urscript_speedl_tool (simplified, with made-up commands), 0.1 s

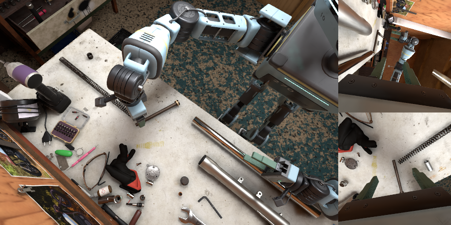R -87 644 242, 0 100 -1, -49 0 87, 93. L 299 635 88, -88 -6 47, 5 -100 -3, 46. Camera 779, 5 94 35, 100 -5 0

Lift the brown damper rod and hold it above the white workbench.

right: speedl(in_tool([-0.133, 0.001, 0.118, -0.03, 0.01, 0.00]), a=5)
right: rq_move(114)
left: speedl(in_tool([0.000, 0.000, 0.000, 0.00, 0.00, 0.00]), a=5)
left: rq_move(148)
